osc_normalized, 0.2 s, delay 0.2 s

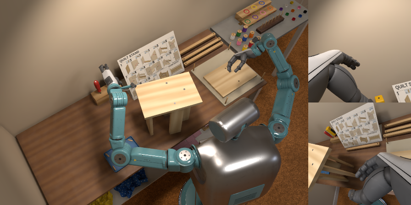R 460 -157 1202, -58 73 -37, 74 28 -61, 33, tips 15 24 123, 21 71 124, 4 73 125. L 592 458 1246, 65 -23 -73, -73 -46 -51, 96, tips 15 12 123, 21 -104 125, 4 -107 125. Base. Camera -288 485 2397, 49 -13 -86, -29 -96 -2

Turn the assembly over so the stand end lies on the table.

[-0.014, 0.094, -0.078, 0.016, 0.334, -0.043, 0.21, 0.000, 0.000, 0.000, 0.000, 0.000, 0.000, 0.000, 0.000, 0.000, 0.067, -0.001, -0.119, -0.182, -0.222, -0.089, -1.00, 0.000, 0.000, 0.000, 0.000, 0.000, 0.000, 0.000, 0.000, 0.000, 0.000, 0.000, 0.000]
